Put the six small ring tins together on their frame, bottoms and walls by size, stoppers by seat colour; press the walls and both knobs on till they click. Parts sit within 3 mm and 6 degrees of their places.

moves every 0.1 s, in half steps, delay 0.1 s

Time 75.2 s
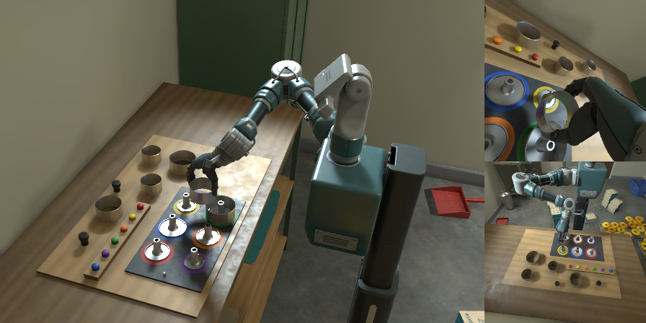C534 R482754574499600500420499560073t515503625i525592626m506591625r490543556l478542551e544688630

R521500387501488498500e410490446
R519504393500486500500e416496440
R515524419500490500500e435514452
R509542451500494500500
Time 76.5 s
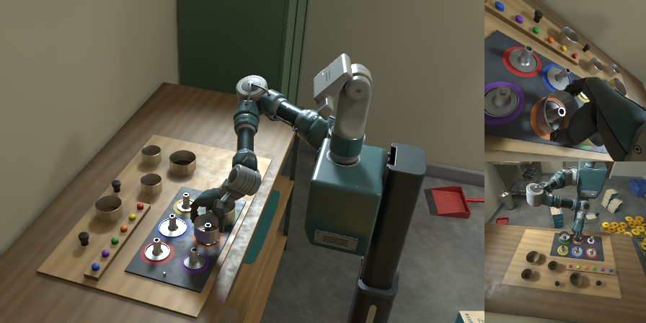C534 R487766547500600500414500551073t515503625i525592626m506591625r490543556l478542551e518694613

R503516499
R501514498
R501514498
R501516498t509566476i496463495
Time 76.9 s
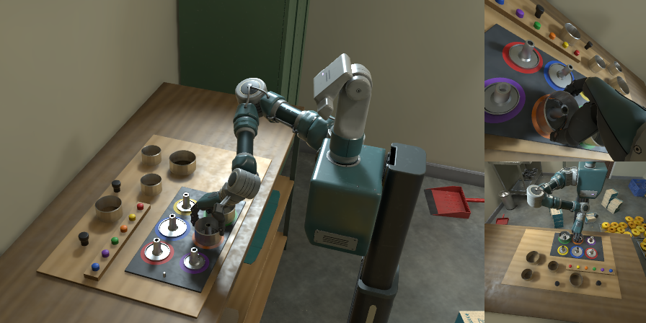C534 R487769548501600500414500551073t515503625i525592626m506591625r490543556l478542551e518696612

R501520496
R501528496
R503534499t507566476i498464495
R503534499
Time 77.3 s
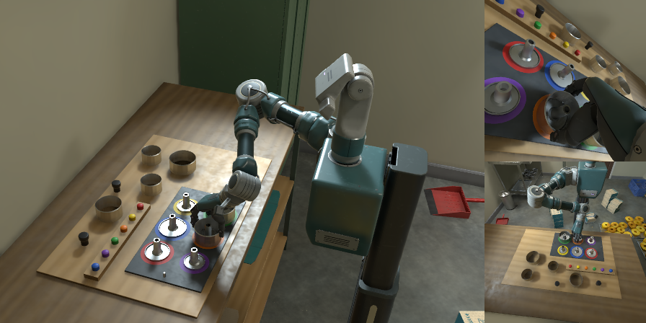C534 R487770548499600501414499551073t514503625i523592626m506591625r490543556l478542551e517697612

R503530497
R503520497
R503510497
R503502497
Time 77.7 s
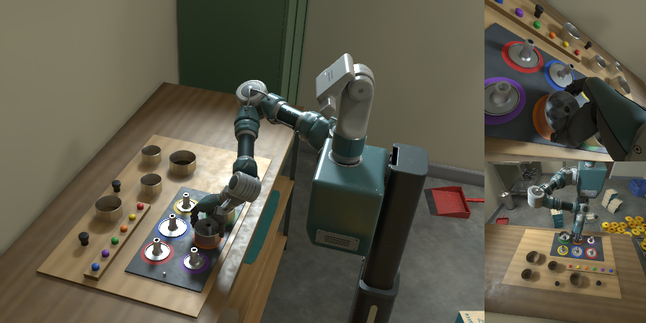C534 R486770548499600501414498551073t513503624i525591625m506590624r490543556l478542551e517697612

R503494497
hold
hold
Rt505554488i497473498m499476496
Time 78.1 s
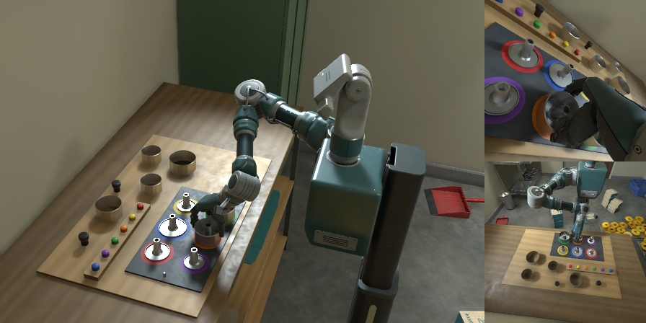C534 R487770548499600501414499551073t514503624i525591625m506590625r490543556l478542551e517697612

R501498496t501519500i499491501m500491500
Rt500499500i501500500m501500500
Rt500499500i501501500m501501500
Rt500499500i500501500m500501500
R504500495t500499500i500502500m500501500
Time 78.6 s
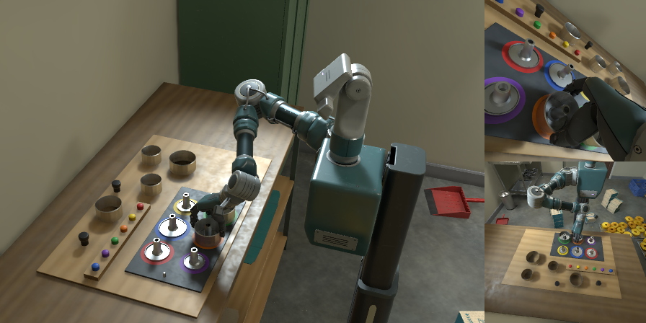C534 R487770548500600501414500551079t514500624i525594625m506593625r490543556l478542551e517696612

Rt501496499i500505500m500505500r500499501l500499501
R503496497t501491499i499511499m500511500r500497503l500500503
R502478501t501489499i499511498m500515500r500498506l500499504
R495460509t501493500i499506499m500509500l501497504
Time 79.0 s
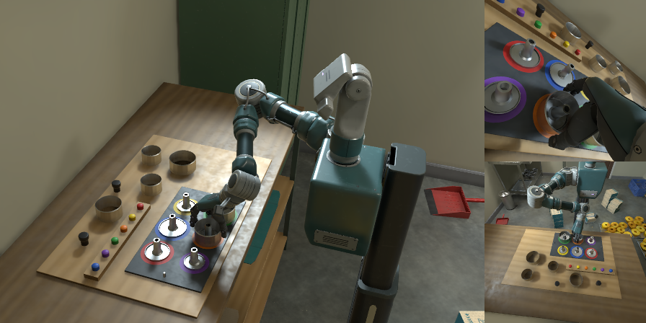C534 R487769547501600500414500551094t514493624i525603625m506601625r490540558l478542553e517696612

R480456536t501499500m500502500r500500503l501498505
R465462564m500497500r500500502
R452474583500502500500i500498501m500496500r500500502
R449484589t500501500i500497501r500500502l500500502
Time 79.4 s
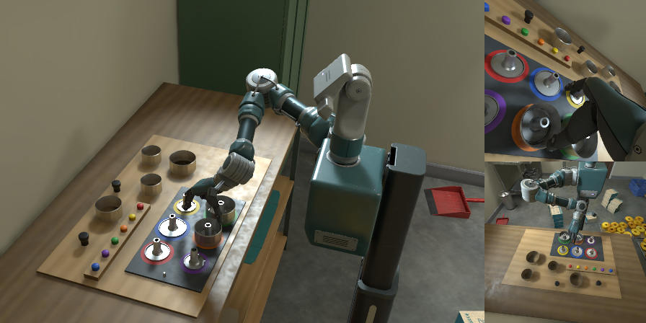C534 R481760558501600500414500551096t515490623i524606624m506606625r490540563l479539558e525690619

R449494589502502501500i500497501m500498500r500500502
R449498589501502503500r500500502
R450500591499502502500
R450498591e540494519
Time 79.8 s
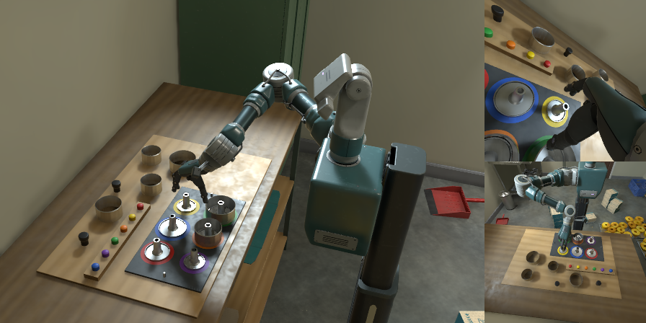C534 R470759578500600500415500552096t515491624i524603625m506603625r490540565l478539560e538689627

R450498591502502501500e529494514
R449498589502504501500
R449500589
R449498589499502502500
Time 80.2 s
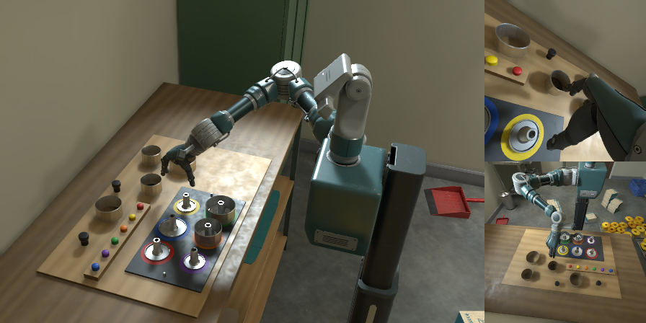C534 R458759598501600500416501554096t515491624i524603625m506603625r490540566l478539560e544688631

R451498589
R451498589501502503500
R449498589
R449498589501502503500
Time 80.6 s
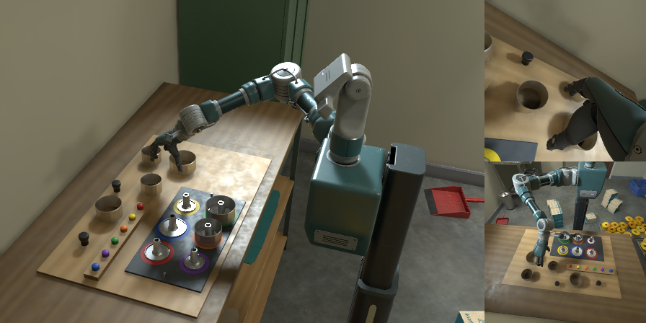C534 R447759618500600500416500555096t515491624i524603625m506603625r490540566l478539560e544690631

R449500589
R451502587500502500500
R456506578
R462510566501502503500
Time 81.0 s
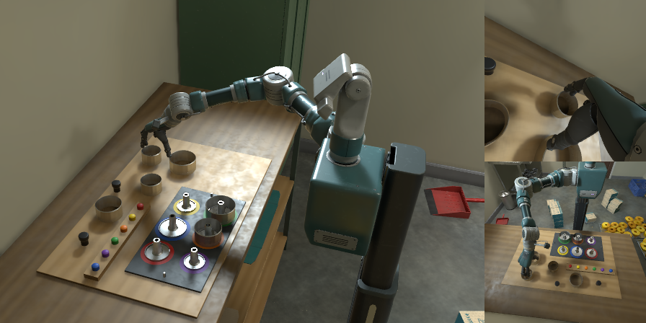C534 R436760638501600500417501556096t515491624i524603625m506603625r490540566l478539560e538692628

R473516546
R485520529502502501500
R493514510
hold
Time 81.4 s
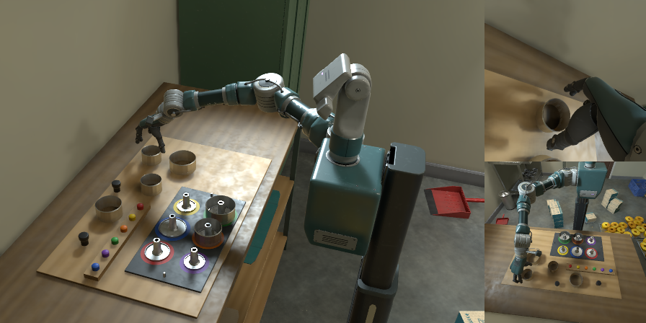C534 R430763648500600500418500557096t515491624i524603625m506603625r490540566l478539560e532696624

R501498496
hold
R503500497t500506501i500497500m500497500
R503516497t500512501i500492500m500491500
R503530497t500515501i500488500m500488500
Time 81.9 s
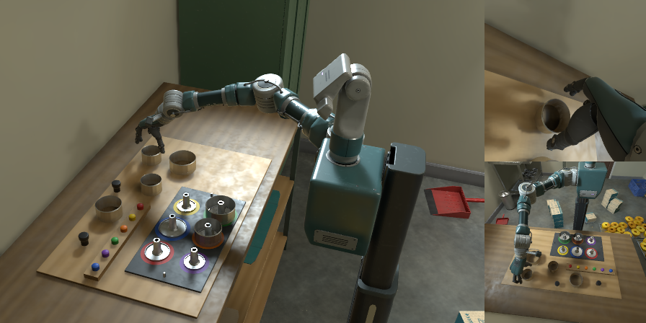C534 R430764648500600500418500557095t515492624i524602625m506602625r490540566l478539560e531697624

R501534496t499512500i500489500m500488500
R503528497t499511500i500488500m500488500
R503514499t500513500i500488500m500488500
Rt500502500i499500500m501500500
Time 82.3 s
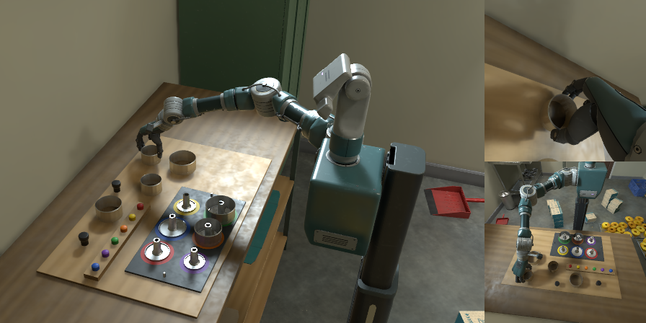C534 R430771648500600500418500557065t514507624i524587625m506587625r490540566l478539560e530700623

R503502497t502527497i499491500m500491499r500500499l501500499
Rt505551486i498479498m500480495r500500497l501500497
Rt507563473i497467494m499469491
Rt507561474r500500497l501500497
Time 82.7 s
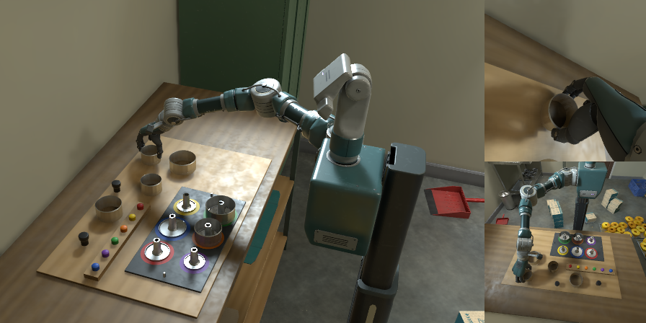C534 R430771648500600500418500557063t515510625i524588625m506587625r490540564l479539559e530700623

Rt507561473i497464493m499467490r500500497l500500498
Rl500500498
Rt507561472r500500497l500500498
hold
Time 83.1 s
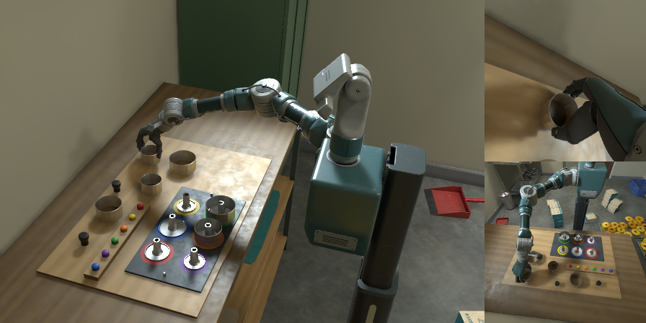C534 R430771648500600500418500557061t515511625i524587625m505587625r491540560l479539555e530700623

Rr500501497l500501498
R503498497
R504480495
R505458491r499501499l500501498e505474506
R514434475
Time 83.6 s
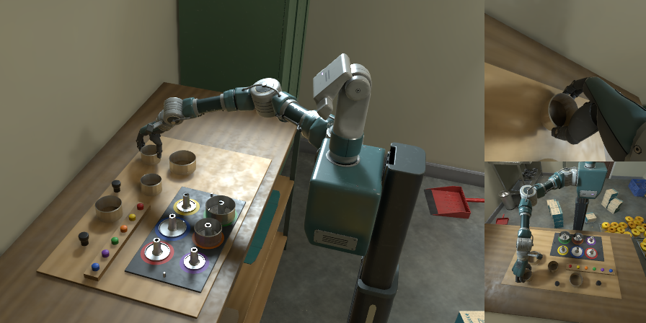C534 R430770648500600500418500557061t515511625i524587625m505587625r491541557l479540553e530700623

R525424455
R538438434r500501499l500501499
R547458418
R550478409
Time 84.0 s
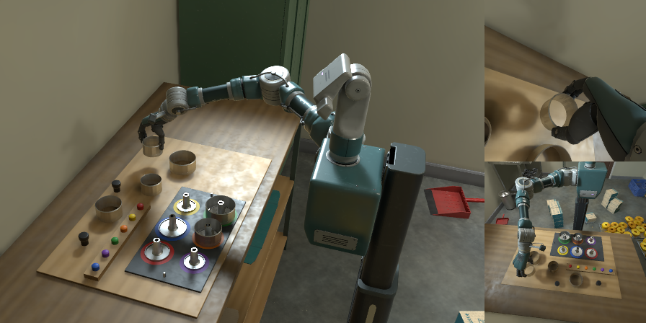C534 R435756639499600501418499557061t515511625i524587625m505587625r490542557l478541551e537690627

R551490407
R551498407
R551498407
R551500405
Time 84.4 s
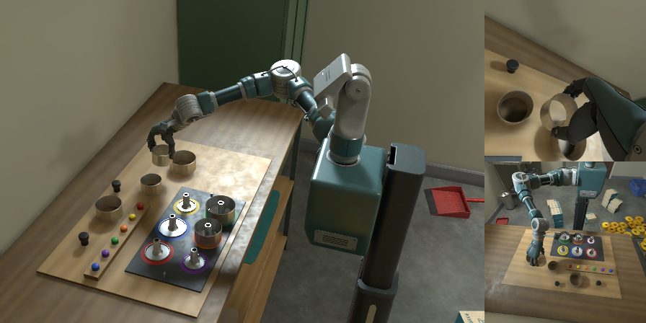C534 R446753620499600501418499557061t515511625i524587625m505587625r490542556l478542551e544687630

R553500406
R553500408
R551498407
R551500407e480492490
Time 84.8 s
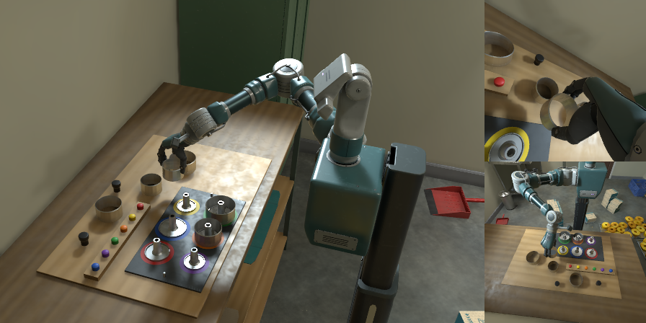C534 R457754600499600501418499557061t515511625i524587625m505587625r490542556l478542551e545686631

R549504413e478490489
R534524439
R516546469
R506552489
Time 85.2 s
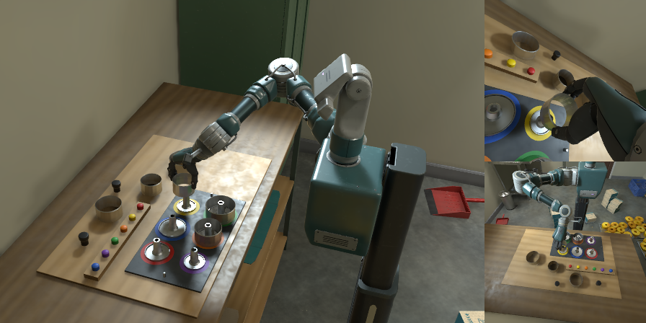C534 R467757583499600501418499557061t515511625i524587625m505587625r490542556l478542551e540687628

R504542495
R503522497
hold
R501500498
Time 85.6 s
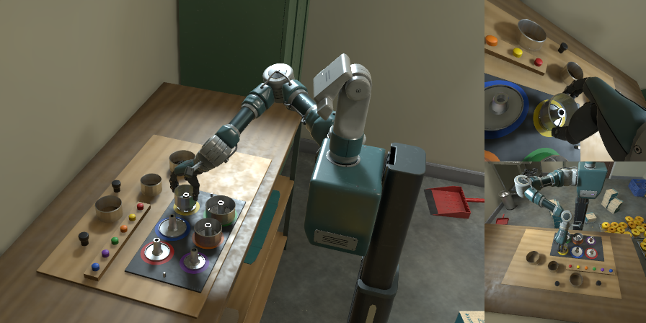C534 R467765582500600500418500557061t515511625i524587625m505587625r490542556l478542551e539690628

hold
hold
R505506497
R507512498497500501500
R505516497
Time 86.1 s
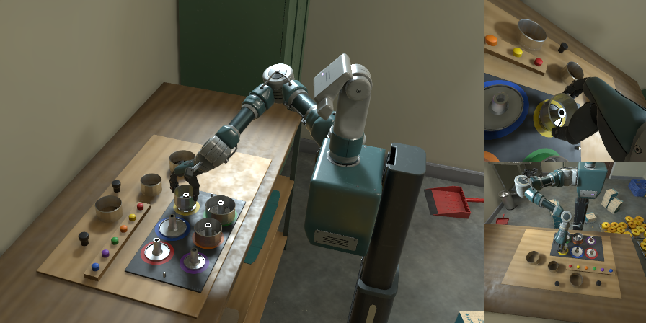C534 R467765582500600500418500557061t515511625i524587625m505587625r490542556l478542551e539690628

R503514499
R501514498
R501514498
R503518499
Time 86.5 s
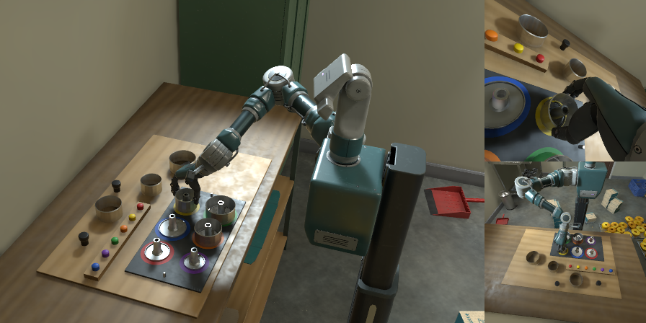C534 R467769582499600499418500557061t515511625i524587625m505587625r490542556l478542551e539692628

R503522499
R503530499
R503536499
hold
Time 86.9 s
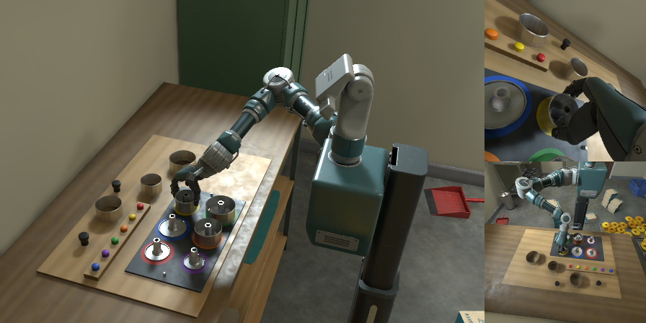C534 R467770582498600499418499557061t514510625i524587625m505586624r490542556l478542551e538693628

hold
R502502494
R502492494
R500484494
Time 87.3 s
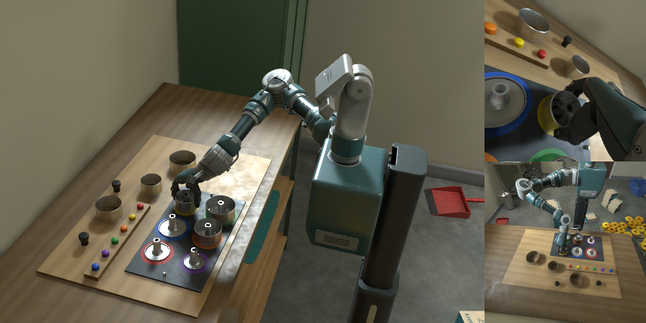C534 R468773583499600500418499557060t511511624i525586625m504585624r490542556l478542551e538694628

R502478494
R502482494
hold
hold
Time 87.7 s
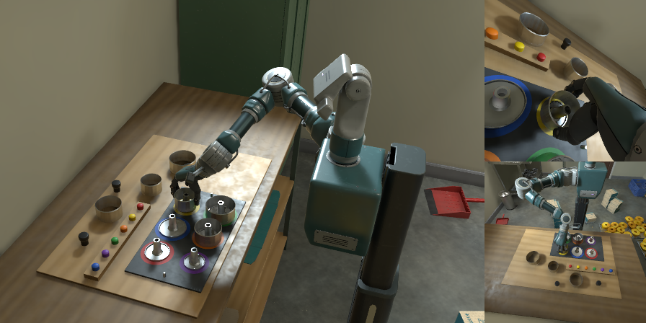C534 R467769582499600499418500557060t512510624i525586625m504584624r490542556l478542551e539693628

hold
R501512498
R501524498
R503520499
